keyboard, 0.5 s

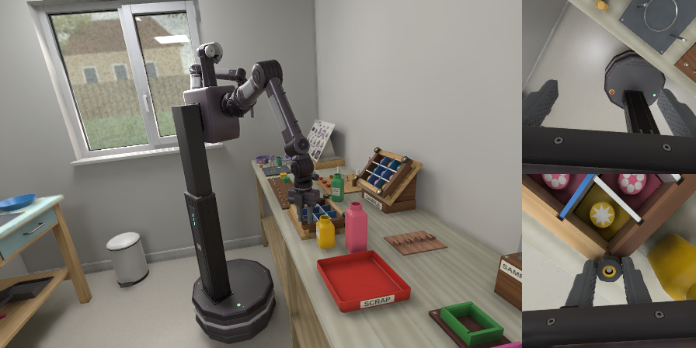R 122 477 906, 0 100 0, 81 0 -59, 28. L -113 146 1877, 0 100 0, 62 0 -78, 110. Base. Camera 552, -3 30 95, 99 10 0

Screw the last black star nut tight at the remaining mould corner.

R> a1 e60 x10
